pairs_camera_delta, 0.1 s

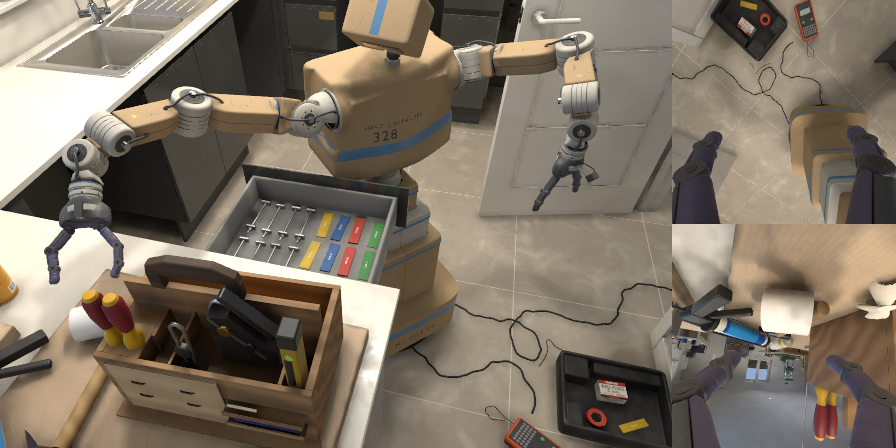R -475 94 918, 13 95 -27, 98 -9 15, 90, tips 0 -54 146, 0 53 147. L 613 -75 1345, 4 71 70, -88 36 -32, 126, tips 0 75 146, 0 -74 147. Camera 1738, -4 -72 -70

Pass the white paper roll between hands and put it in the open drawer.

R: position x=+3 y=+27 z=+2 rotation rx=+0.0 ry=+0.1 rz=+0.0 grip=-3 thumb thumb_x=+0 thumb_y=+4 thumb_z=+0 index index_x=+0 index_y=-2 index_z=+0 | L: position x=+0 y=+1 z=+0 rotation rx=-0.1 ry=+0.0 rz=+0.0
